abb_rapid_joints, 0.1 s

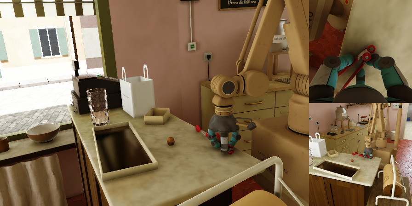R joints 2 21 160 0 90 -8, 376 -11 21, 0 -1 -100, 99 11 0, 31, tips 0 -29 119, 21 12 118, -21 12 118. Torso joints 198. Camera 747 740 410, -17 -95 -26, -98 19 -7
MoveAbsJ [1.6,20.8,159.6,-0.4,90.0,-7.8], vmax, fine, tool0;
g_MoveTo 30.9;
Set_thumb [0.0,-28.6,119.3];
Set_index [21.1,12.2,117.5];
Set_middle [-21.3,12.3,117.8];
Set_torso [197.9];

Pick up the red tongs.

MoveAbsJ [2.6,19.4,158.3,1.0,90.0,-8.8], vmax, fine, tool0;
g_MoveTo 15.2;
Set_thumb [0.0,-21.6,116.4];
Set_index [16.1,9.2,114.5];
Set_middle [-16.3,9.3,114.8];
